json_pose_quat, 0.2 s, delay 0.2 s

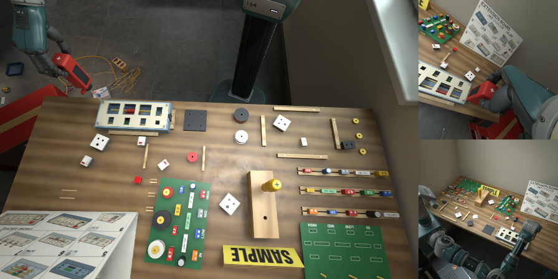R 559 -406 243, 2 0 -100, 97 23 2, 35, tips 15 20 125, 23 70 126, 5 70 125, -10 43 56, -21 42 51. Base. Camera 734 93 667, -30 -12 -95, -40 92 1
{"arm": {"position": [0.559, -0.406, 0.243], "rotation": [0.009, 0.621, 0.784, 0.009], "gripper": 0.035, "thumb": [0.015, 0.020, 0.125], "index": [0.023, 0.070, 0.126], "middle": [0.005, 0.070, 0.125], "ring": [-0.010, 0.043, 0.056], "little": [-0.021, 0.042, 0.051]}, "base": [0.000, 0.000, 0.000]}

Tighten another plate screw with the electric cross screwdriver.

{"arm": {"position": [0.558, -0.405, 0.252], "rotation": [0.010, 0.621, 0.784, 0.010], "gripper": 0.020, "thumb": [0.018, 0.062, 0.109], "index": [0.021, 0.049, 0.119], "middle": [0.005, 0.050, 0.117], "ring": [-0.010, 0.044, 0.056], "little": [-0.022, 0.042, 0.051]}}
